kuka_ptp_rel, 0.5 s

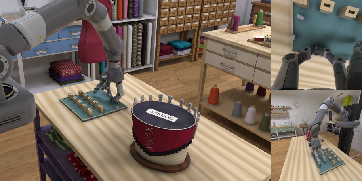R joints -7 65 17 72 -35 54 -78, 698 204 812, 0 1 -100, -6 100 1, 3, tips 0 -16 176, 30 116 164, 0 10 177, -30 119 162. Torso joints 820. Base. Camera -201 -898 1520, 63 65 -42, 73 -68 4

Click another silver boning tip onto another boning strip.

PTP_REL {A1 2.81, A2 -6.82, A3 1.73, A4 4.79, A5 -0.80, A6 2.77, A7 0.51}
GRIP(0.0)
SET_index({index_x 0.0, index_y -5.8, index_z 4.3})
SET_ring({ring_x 0.0, ring_y -6.4, ring_z 4.3})
